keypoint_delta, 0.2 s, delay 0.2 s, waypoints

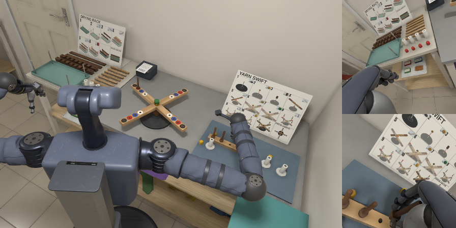R 388 897 799, 0 100 0, 59 0 81, 13, tips 14 31 124, 24 58 126, 6 60 124, -10 41 58, -21 40 53. L -581 766 831, 0 100 0, -1 0 -100, 96, tips 15 12 123, 21 -106 124, 4 -106 125, -13 -107 122, -28 -104 102. Base. Camera 1009, 5 69 72, 100 -7 0

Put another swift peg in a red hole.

R451440510507500509489500491t503522493i498487495m500492497r499502498l500500499 L499500499 B500500500
